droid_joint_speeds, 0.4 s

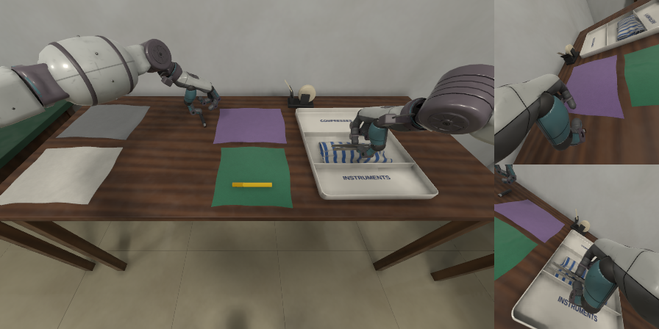R joints 102 78 -71 130 56 -69 56, 636 -321 939, 2 1 -100, 100 2 2, 4, tips 24 40 133, 27 73 136, 8 55 80. L joints 117 41 -91 75 107 -51 -31, 897 171 889, 0 -3 -100, -53 85 -2, 13, tips 24 -35 133, 26 -82 135, 9 -54 93. Torso joints 374. Base. Head 0 49. Camera 233 1 1321, 66 0 -75, 0 -100 0

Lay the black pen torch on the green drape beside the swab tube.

[-0.01, 0.00, 0.00, 0.00, -0.01, 0.00, 0.00, 1.00, 0.000, 0.000, 0.000, 0.000, 0.000, 0.000, 0.000, 0.000, 0.000, -0.17, -0.38, 0.24, -0.99, 0.36, -0.46, -1.10, 0.88, 0.000, 0.000, 0.000, 0.000, 0.000, 0.000, 0.000, 0.000, 0.000, 0.003, 0.000, 0.000, 0.000, 0.00, 0.00]
